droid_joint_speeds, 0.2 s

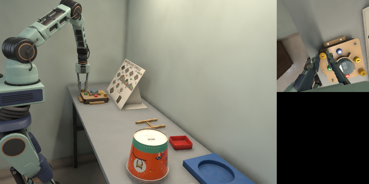R joints -22 52 23 93 -27 41 -16, 454 327 65, 0 0 -100, 96 -29 0, 26. Torso joints 417. Base. Camera -119 -1076 543, 58 75 -31, 80 -59 7

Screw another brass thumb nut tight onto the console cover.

[-0.37, -0.10, -0.53, 0.02, 0.62, -0.15, 1.83, 0.85, 0.000, 0.000, 0.000, 0.00]
